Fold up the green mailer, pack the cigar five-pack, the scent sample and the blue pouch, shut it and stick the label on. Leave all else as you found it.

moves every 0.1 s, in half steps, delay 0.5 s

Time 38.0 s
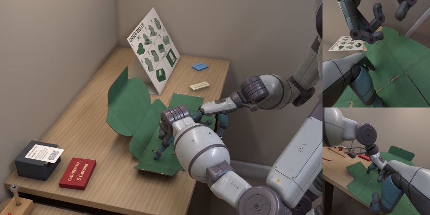C533 R540739571472594481404474514023t524528633i525589635m508555593e651740658 L502752576465593508480501402077t521510652i523379655m508446593e565706449

L504548495496500500500t500495501i502511502
Li501511502
R495502502
Li500510502
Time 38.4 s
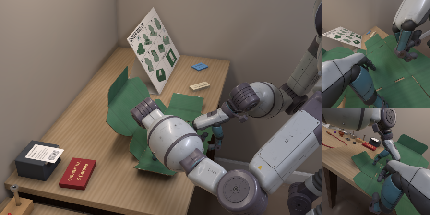C533 R538748566489599488402491516023t524528633i525589635m508555593e642743647 L499752576499600502480501402077t526511652i526380656m508446593e554704461

Lt500494501i500510502
R495502502501500498500 Li499510502
Li498510501
Li498509501
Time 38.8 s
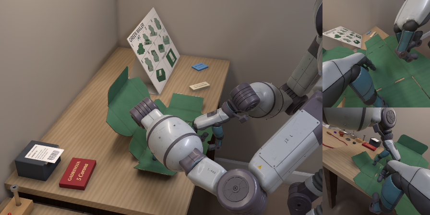C533 R538747566488599488402490516023t524528633i525589635m508555593e642743647 L499752576500600502480501402077t525511652i526380656m508446593e554704461

R495508502
R498526504 L499548497i499509501
R500546504498498499500 Li499509501
R499546506e521498517
R496534505e512496512
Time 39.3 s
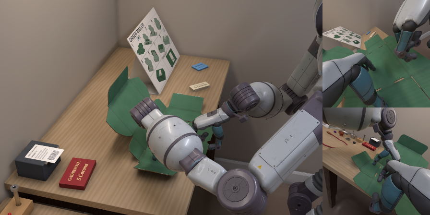C533 R539747566489599488402491516023t524528633i525589635m508555593e642743647 L500752576500600501479501402077t523511652i524380656m508446593e554704461

R489520504 Li499511502
R485512504 Li499512502
R479506506 Li499511502
R479502506 Li499511502
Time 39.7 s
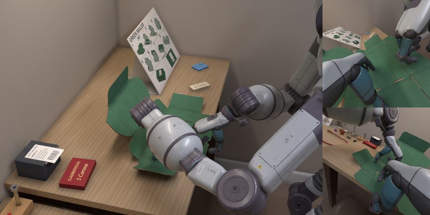C533 R539753566489599488402491515023t524528633i525589635m508555593e645743648 L500752576500600501479501402077t523511652i523380655m508446593e554704461

R485502504
hold
Li499510501
hold
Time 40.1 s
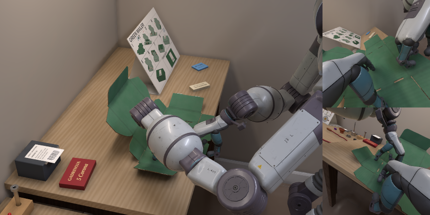C533 R538756567489599488402491515023t524528633i525589635m508555593e646742650 L500752576500600501478501402077t523511652i522380655m508446593e554703461

Rt500502499
Rt501502499 Lt501494501
R487504505 L502548496i499511502
R479502506t501503499 L507548495
R477490506 Li499511502
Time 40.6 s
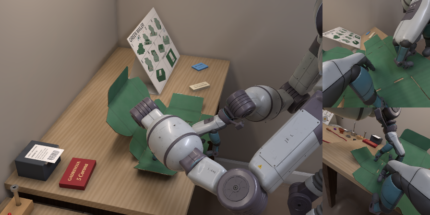C533 R537756567489599487402491515025t524526634i525589635m508555593e645742650 L500752576500600501478501402077t523511652i522380655m508446593e554703461

R477476506t500505498
R474464507t500507496 Li501511502
R469460509t499509495e462492501 Lt505495501i502511502
R461460512t499510495
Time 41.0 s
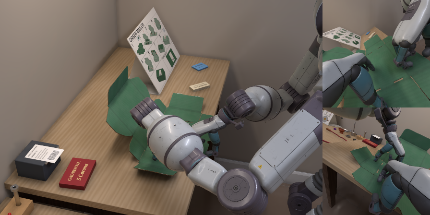C533 R536756568489599487401491515026t524525634i525589635m508555593e645742650 L500752576500600501478501402077t522511652i521380655m508446593e554704461

R459462515t499511494 L502548496t506495501i503511502
R482474514t498512495
R511488510t498511496 Li504511502
R521496503t499500501
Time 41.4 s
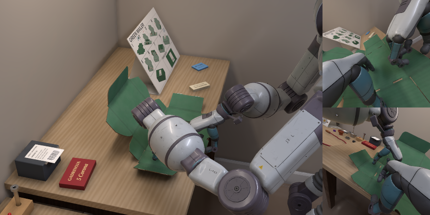C533 R534750568489599487401491515029t525522636i525589635m508555593e641742649 L501752576499600501479501402077t520510652i519380655m508446593e554704460

Rt500495503
Rt500494503
hold
R496504500
